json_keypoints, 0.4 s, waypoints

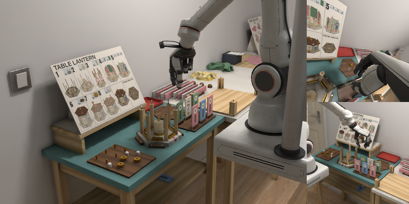R 543 -138 217, 0 0 -100, 73 -68 -1, 29, tips 21 41 177, 33 92 178, 9 92 178, -14 57 94, -30 55 84. Base. Camera -337 1160 720, 58 -73 -35, -79 -61 -3
{"arm": {"points": [543.5, -138.8, 337.0, 524.9, -121.5, 217.1, 560.9, -155.2, 216.8], "thumb": [21.3, 41.2, 176.7], "index": [33.5, 91.8, 178.2], "middle": [8.7, 91.9, 178.1], "ring": [-13.7, 57.5, 93.6], "little": [-29.9, 55.5, 84.1]}, "base": [0.0, 0.0, 0.000]}

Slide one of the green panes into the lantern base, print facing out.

{"arm": {"points": [543.4, -238.6, 331.9, 519.3, -232.2, 211.9, 567.3, -245.5, 211.9], "thumb": [21.3, 40.5, 176.2], "index": [33.9, 92.5, 178.2], "ring": [-13.8, 57.6, 93.5], "little": [-29.6, 55.4, 84.2]}}
